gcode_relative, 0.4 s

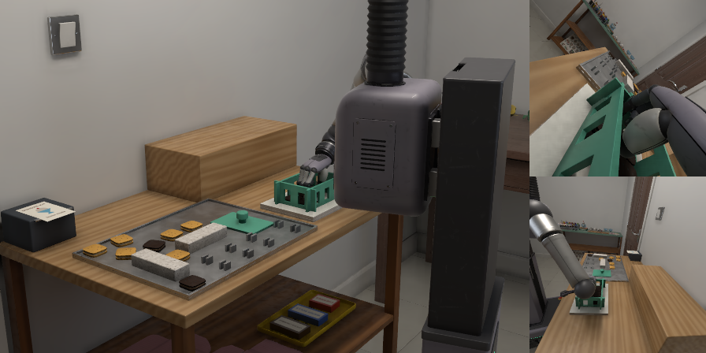R 328 -429 835, 10 36 -93, 25 89 38, 15, tips 13 19 105, 13 58 105, 6 36 62, -8 33 56. Base. Camera -227 1186 1421, 37 -88 -30, -92 -38 -1

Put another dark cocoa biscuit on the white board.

G91 G1 X-1.7 Y-2.8 Z3.1 A0.0 B0.0 C0.0 S15.5
M100 (ring) 0.0 1.1 0.0
